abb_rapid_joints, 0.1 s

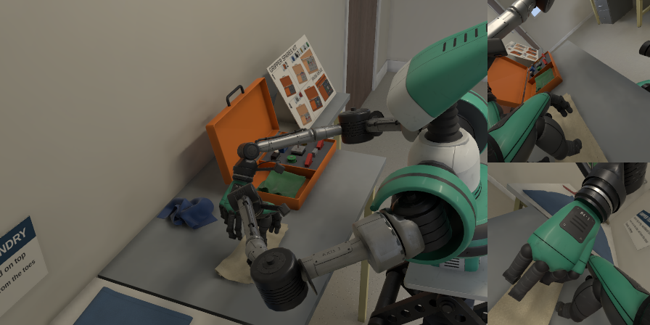R joints 75 22 -75 70 97 -64 -52, 543 13 872, 0 -1 -100, -1 100 -1, 52, tips 15 13 124, 23 80 125, 6 80 125, -10 40 66, -21 39 60. L joints 74 38 -80 96 95 -58 -40, 458 15 870, -1 0 -100, 0 100 0, 52, tips 15 -13 124, 24 -80 125, 6 -80 125, -10 -40 66, -21 -39 60. Torso joints 259. Base. Camera -50 1117 1838, 39 -76 -51, -90 -42 -6
T_ROB_R: MoveAbsJ [75.0,21.9,-74.9,69.6,97.1,-64.4,-51.7], vmax, fine, tool0;
T_ROB_R: g_MoveTo 51.9;
T_ROB_R: Set_thumb [14.7,13.2,124.4];
T_ROB_R: Set_index [23.4,79.9,125.1];
T_ROB_R: Set_middle [6.4,80.2,125.4];
T_ROB_R: Set_ring [-9.8,40.3,66.0];
T_ROB_R: Set_little [-21.1,38.7,60.0];
T_ROB_L: MoveAbsJ [73.9,38.2,-80.2,96.4,95.4,-57.8,-40.3], vmax, fine, tool0;
T_ROB_L: g_MoveTo 52.0;
T_ROB_L: Set_thumb [15.4,-13.2,124.2];
T_ROB_L: Set_index [23.5,-80.2,125.4];
T_ROB_L: Set_middle [6.4,-80.3,125.2];
T_ROB_L: Set_ring [-9.7,-40.0,65.9];
T_ROB_L: Set_little [-21.4,-39.3,59.7];
Set_torso [258.6];
Set_base [0.0,0.0,0.0];

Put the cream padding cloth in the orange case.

T_ROB_R: MoveAbsJ [74.2,21.4,-75.0,68.7,96.9,-63.9,-52.6], vmax, fine, tool0;
T_ROB_R: g_MoveTo 52.2;
T_ROB_R: Set_thumb [14.8,12.9,124.4];
T_ROB_R: Set_index [23.4,80.1,125.1];
T_ROB_R: Set_middle [6.3,80.3,125.4];
T_ROB_R: Set_ring [-10.0,40.5,65.2];
T_ROB_R: Set_little [-21.2,39.1,59.6];
T_ROB_L: MoveAbsJ [73.0,37.5,-80.5,95.3,94.9,-57.1,-41.0], vmax, fine, tool0;
T_ROB_L: g_MoveTo 52.3;
T_ROB_L: Set_thumb [15.5,-13.0,124.2];
T_ROB_L: Set_index [23.5,-80.1,125.4];
T_ROB_L: Set_middle [6.4,-80.4,125.2];
T_ROB_L: Set_ring [-9.8,-39.9,65.9];
T_ROB_L: Set_little [-20.9,-39.5,59.1];
Set_base [-0.2,0.0,0.0];
